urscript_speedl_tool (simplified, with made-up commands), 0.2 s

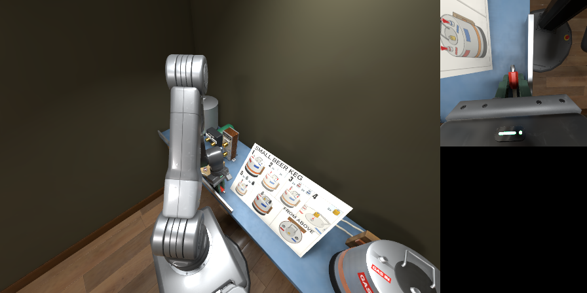R 4 733 399, 14 97 -21, -71 -5 -70, 19. Base. Camera 1528, 0 72 70, 100 0 0

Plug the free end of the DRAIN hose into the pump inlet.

speedl(in_tool([-0.045, 0.026, -0.133, 0.15, 0.12, -0.43]), a=5)
rq_move(254)
set_base([0.000, 0.000, 0.00])
